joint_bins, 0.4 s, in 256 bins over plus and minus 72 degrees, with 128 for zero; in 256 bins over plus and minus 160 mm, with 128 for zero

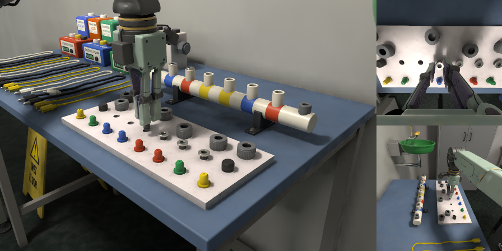R joints -48 107 78 123 69 91 -79, 594 -113 852, 0 0 -100, 3 -100 0, 18. Torso joints 549. Base. Camera 252 -593 1099, 62 66 -43, 72 -69 -2

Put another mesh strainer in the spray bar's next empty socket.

136 131 129 100 127 136 146 32 128 128 128 128
